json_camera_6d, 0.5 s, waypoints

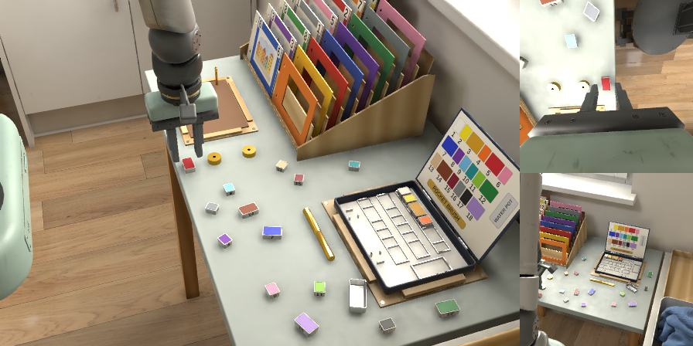R -127 -38 1066, 0 74 67, -95 22 -24, 30. Base. Camera 726, 0 -74 -67
{"arm": {"position": [-0.127, -0.038, 1.066], "rotation": [0.326, 0.635, -0.701, -0.945, 0.218, -0.242], "gripper": 0.030}, "base": [0.000, 0.000, 0.000]}

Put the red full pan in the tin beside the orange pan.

{"arm": {"position": [-0.125, -0.022, 1.080], "rotation": [0.326, 0.635, -0.700, -0.945, 0.218, -0.242], "gripper": 0.030}, "base": [0.000, 0.000, 0.000]}
